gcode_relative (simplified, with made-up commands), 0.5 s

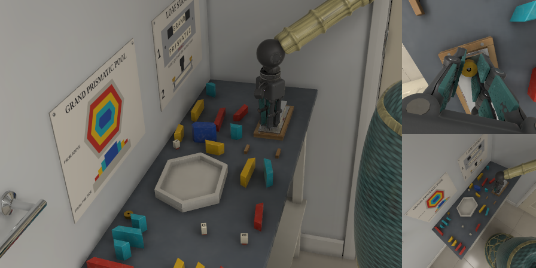R 640 -197 911, 0 0 -100, 99 -16 0, 20. Base. Camera -259 1017 1791, 60 -60 -52, -73 -68 -5

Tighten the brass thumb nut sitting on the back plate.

G91 G1 X-0.2 Y0.0 Z-0.2 A0.0 B0.0 C4.8 S32.4
